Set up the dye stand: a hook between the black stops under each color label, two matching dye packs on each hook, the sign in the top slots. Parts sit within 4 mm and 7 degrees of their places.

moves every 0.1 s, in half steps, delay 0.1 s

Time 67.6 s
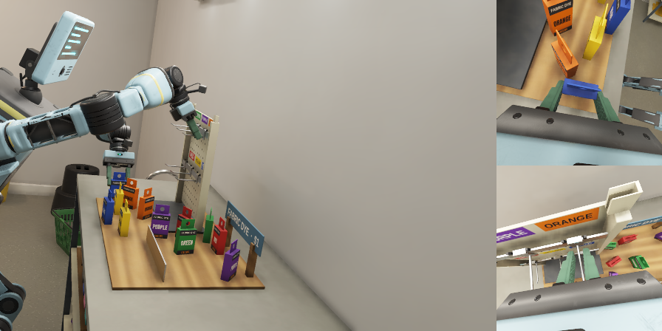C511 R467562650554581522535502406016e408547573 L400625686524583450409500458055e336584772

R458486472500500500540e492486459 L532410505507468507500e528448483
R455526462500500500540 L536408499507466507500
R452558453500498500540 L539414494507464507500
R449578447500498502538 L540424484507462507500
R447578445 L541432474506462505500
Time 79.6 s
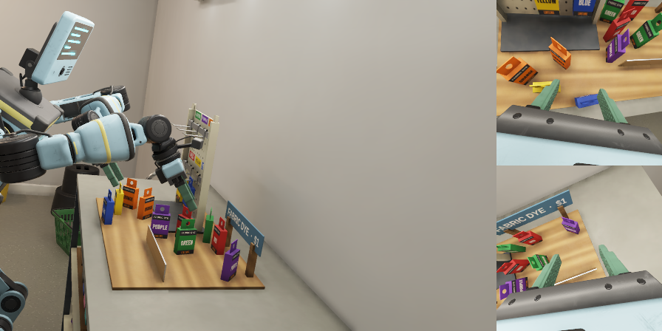C511 R480593551556582511519501402072e387571509 L409612640558582504507499400072e379553714

B502487544
B502484556
B502483561
B502484557
B502487546
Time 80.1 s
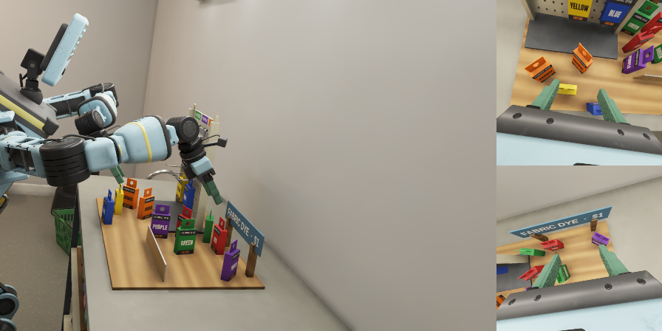C511 R496593581552582522538501407072e412571521 L409612654556582515527499404072e364553720

B501491530
B500497512
hold
hold
hold
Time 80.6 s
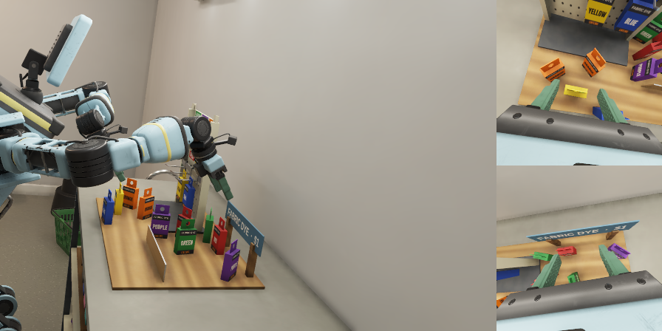C511 R498593590551582525543501410072e418571525 L408612657555582518532499405072e359553722

hold
hold
hold
L500506500500500500497
L500534500
L502564500500498500497
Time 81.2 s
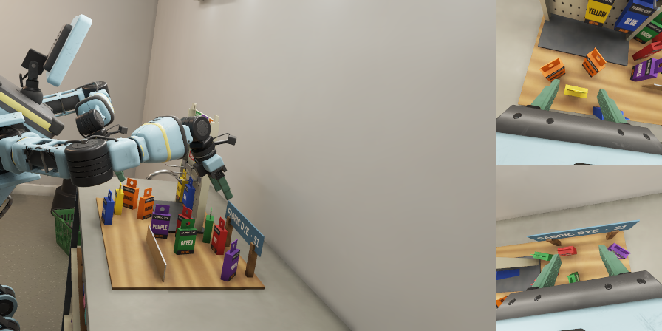C511 R498593589551582525543501410072e418571525 L408614657555582518532499405069e360555721

L500576500
L500572500500500500497
L500548500e511524491
L498524500500500500497
L498508500
